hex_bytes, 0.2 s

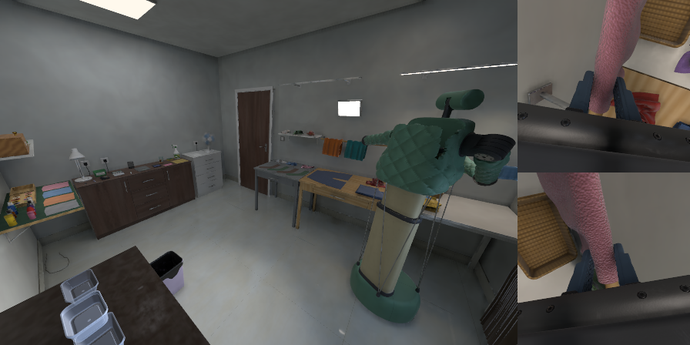R 1901 481 1794, 36 79 49, 51 -61 61, 28. L 1780 480 1893, 29 91 28, -59 40 -70, 28. Base. Camera 887, 0 34 94, 100 0 0

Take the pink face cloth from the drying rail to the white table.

8057FF7EF800800800C2A7FE7F87F5800800800C4E800800800
